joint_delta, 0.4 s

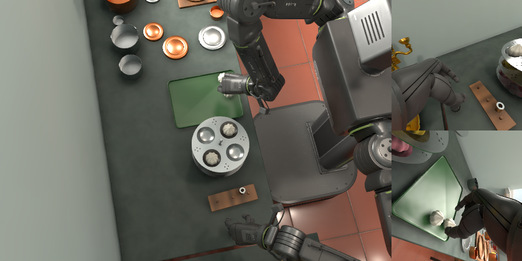R joints 124 0 -141 138 70 -76 136, 351 -131 68, -8 -41 -91, 98 -17 0, 26, tips 12 12 104, 13 66 106, 5 36 62, -8 34 56, -18 33 50. L joints 99 94 -109 129 78 -38 48, 427 279 131, 0 -47 -88, -100 0 0, 17, tips 13 -19 105, 13 -60 105, 5 -37 62, -8 -34 55, -18 -33 50. Torso joints 671. Base. Camera 561 362 1402, -5 -27 -96, -98 20 0

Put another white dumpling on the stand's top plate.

R482491491493487497514500t500500500i500500500m500500500r500500499l500500500 L500500500500501500500501t500501500i499500500m499500500r499500500l500500500 B500500500
